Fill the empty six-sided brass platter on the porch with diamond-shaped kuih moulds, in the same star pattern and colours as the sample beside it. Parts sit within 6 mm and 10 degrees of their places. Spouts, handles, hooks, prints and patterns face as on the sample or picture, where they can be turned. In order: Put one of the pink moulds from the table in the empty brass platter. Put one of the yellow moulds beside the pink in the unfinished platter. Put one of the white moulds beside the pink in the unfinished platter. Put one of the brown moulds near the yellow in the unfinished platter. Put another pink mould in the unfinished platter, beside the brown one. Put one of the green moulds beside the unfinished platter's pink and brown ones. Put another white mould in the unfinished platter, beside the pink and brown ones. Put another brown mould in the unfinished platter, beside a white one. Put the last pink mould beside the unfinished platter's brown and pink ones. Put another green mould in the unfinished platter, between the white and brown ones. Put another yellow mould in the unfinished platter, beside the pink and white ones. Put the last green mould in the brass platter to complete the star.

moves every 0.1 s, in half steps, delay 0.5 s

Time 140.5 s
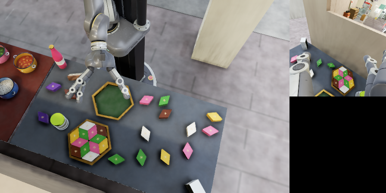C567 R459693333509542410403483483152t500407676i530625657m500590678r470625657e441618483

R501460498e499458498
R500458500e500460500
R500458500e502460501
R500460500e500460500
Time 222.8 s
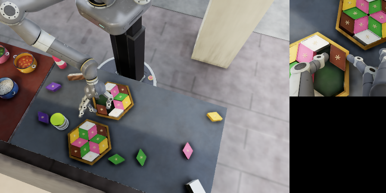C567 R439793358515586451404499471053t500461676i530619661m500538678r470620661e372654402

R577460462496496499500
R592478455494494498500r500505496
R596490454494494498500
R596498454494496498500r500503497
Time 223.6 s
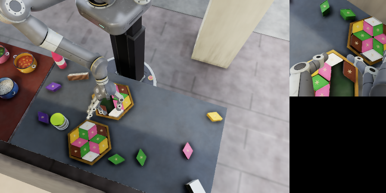C567 R458779349517584448405499468054t500460676i530625657m500538678r470623658e383643393

R596498454492494498500
R596500454493496496500
R594500454495496496500
R596500454494494498500
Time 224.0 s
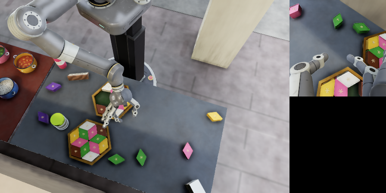C567 R479779339520581445406500465054t500460676i530625657m500538678r470625657e397649382

R596498454494494498500e575524477
R596500454495496496500e568528482
R594500454493496496500
R594498454493496496500
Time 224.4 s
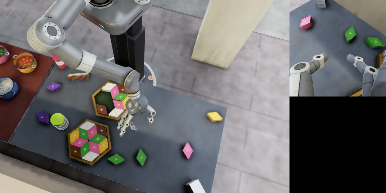C567 R501779328524578442408500462054t500460676i530625657m500538678r470625657e412654373

R596500454494496498500
R596500454494494498500
R594506456495494496500e571534499
R587514458495496496500
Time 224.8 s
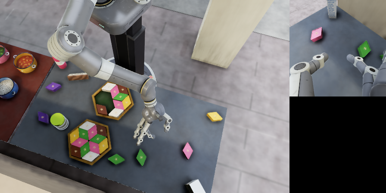C567 R522779318527575440409500458054t500460676i530625657m500538678r470625657e429659368

R573526462495496496500
R551530473
R524530488
R505522495498500499500
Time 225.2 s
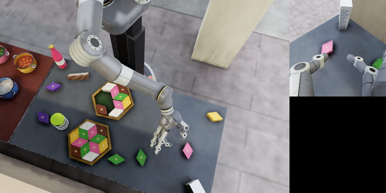C567 R544779308531572438411499455054t500460676i530625657m500538678r470625657e447664366

R498510499
hold
hold
hold
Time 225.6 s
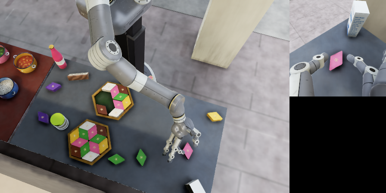C567 R558785301533570437412500453054t500460676i530625657m500538678r470625657e461673367

R500512500
R500528500499500498500
R499538502
R499538502500498500500
R499530502
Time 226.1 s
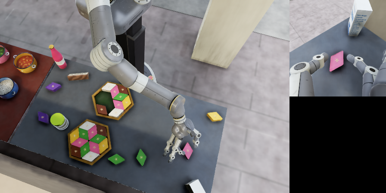C567 R558787300533570436412499453054t500460676i530625657m500538678r470625657e463676368

R500522500
hold
hold
hold
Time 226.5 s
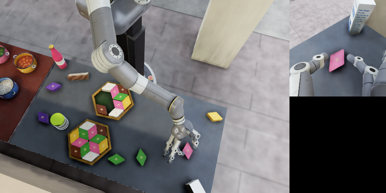C567 R558792300534569436412500453054t500460676i530625657m500538678r470625657e463680368

hold
Rt500505500m500495500
hold
Rm500495500
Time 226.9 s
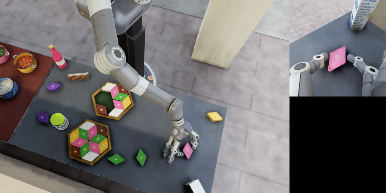C567 R559797300534569436412500452054t500460676i530625657m500538678r470625657e465684369

Rt500505500m500495500
Rt500499500m500499500
Rt500501500i500498502m500497499r500497502
R499492502i500495504r500495505
R499478502t500503499i500494505r500494505
R493456502500502500500i500494505r500494505e479472492
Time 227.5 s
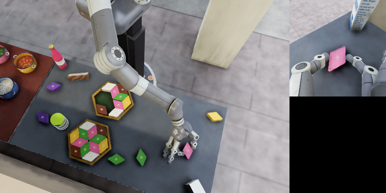C567 R559797300534569437412500452046t500464676i530625657m500533678r470625657e464684369

R483432510500506500500r500498502e468452489
R462426523500512500500t500502500i500497503m500497500e458442488
R442436538500518500500e451448490
R424458547500522500500e448462494
R417478551500526500500i500502498
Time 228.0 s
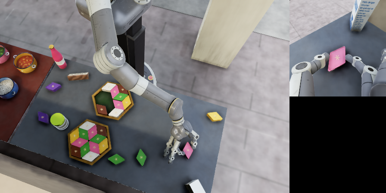C567 R559795301534569437412500452045t500464676i530621660m500532678r470622660e464682369

R414492555500528500500
R414498555500528500500
R412502554500528500500i500498501m500497499r500501499e460504501
R412502554500528500500e458510503
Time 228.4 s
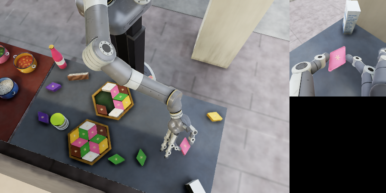C567 R550781306529569434408500460045t500464676i530617664m500533678r470618663e454671366

R414502555500528500500
R414502555501528502500
R412504554501528502500
R413502552499528502500e465508505
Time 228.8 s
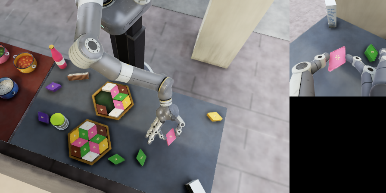C567 R532778317516569429402501479045t500464676i530618662m500533678r470619662e444668366

R412502554499530502500
R412502554499530502500
R414502555500528500500
R412502554500528500500e469506508
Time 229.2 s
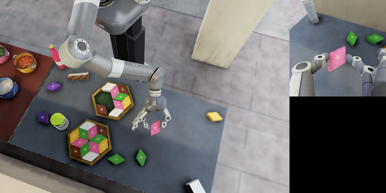C567 R512778329502569428400501499045t500464676i530616664m500533678r470617664e435668366

R410502554499530502500e469510508
R413502552501530502500e471506508
R413502552501528502500e473500509
R411502552499528502500e468500510
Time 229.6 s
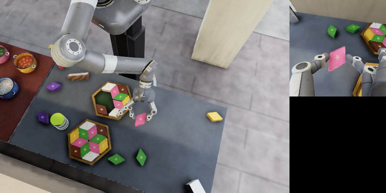C567 R493778340487569429402501519045t500464676i530616664m500533678r470617664e427669368

R410504554499528502500e468498510
R413508552500528500500e468498512
R420514548500528500500e472504511
R430526543501524502500e477512508
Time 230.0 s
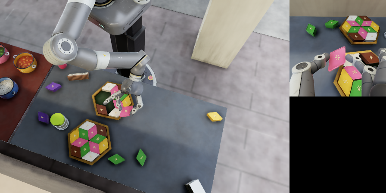C567 R474778352473570434408501539045t500464676i530616664m500533678r470617664e419670370

R450530532501516502500e488522507
R475528516499508502500
R490520506
R498508501500502500500
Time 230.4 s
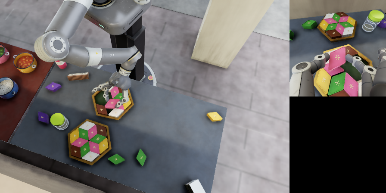C567 R454779364460570440418502557045t500464676i530616664m500533678r470617664e411669372

hold
R500500500
hold
R502500501502500501500
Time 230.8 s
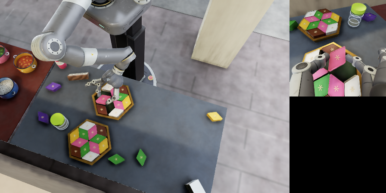C567 R443785370453569446425501566045t500464676i530616664m500533678r470617664e408673374

R504500501501502502500
R502504501
R501510502
R499516502
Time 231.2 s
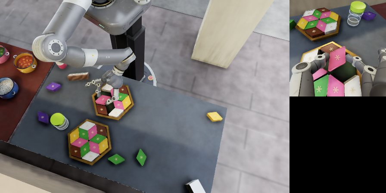C567 R442786371452569446426501567045t500464676i530616664m500533678r470617664e408674374

R498522499
R499524498e499522504
R500524500e495524505
R498520499
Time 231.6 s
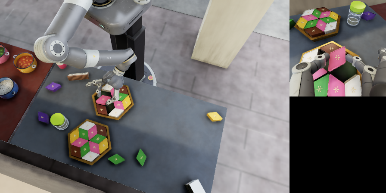C567 R443787371451569447426500568045t500464676i530616664m500533678r470617664e409675373

R498516499
R500508500
hold
hold
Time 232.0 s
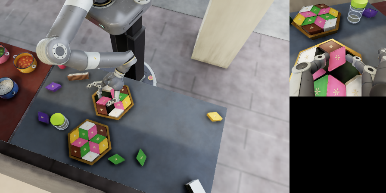C567 R443792371451569447427500568045t500464676i530616664m500533678r470617664e410679374

R500502500t500501500m500499500r500501499
Rt500501500m500500501r500501500
R500500500t500498500m500502500
Rt500497500m500503500r500501499
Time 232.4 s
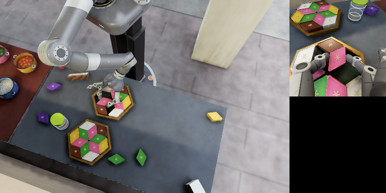C567 R443794371451569447426500568045t500464676i530616664m500533678r470617664e410682374

Rt500495500m500504499
Rt500497500i500502499m500504500r500501499
Rt500498500i500505496r500505496
Ri500506495r500506495
R500492500i500506495r500506495
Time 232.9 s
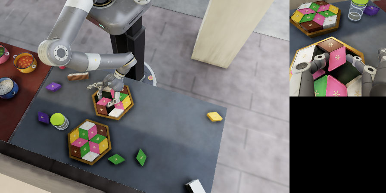C567 R443795370451569447426500568047t500464676i530616664m500534679r470616664e410682374

R500478500
R503458488i500503498r500503498
R508440471502504501500e490448499
R514440444502508501500e489448501
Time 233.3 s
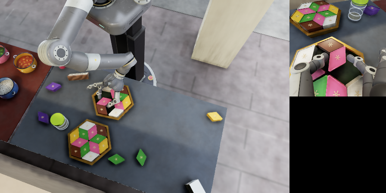C567 R443795370451569447426500568054t500460676i530619662m500538678r470619662e410682374

R521454419502510499500e493460502
R528472402501512498500r500501499e505476497
R529488396501512498500
R529496396501512498500e516506494
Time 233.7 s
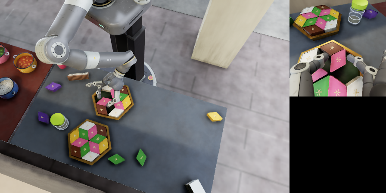C567 R443788369451569447427500568054t500460676i530625657m500538678r470624657e409677374

R530498394501512496500r500502498e519514493
R527500395501512496500e523520492
R527500395501512498500e534524489
R529500396501512498500e541528489
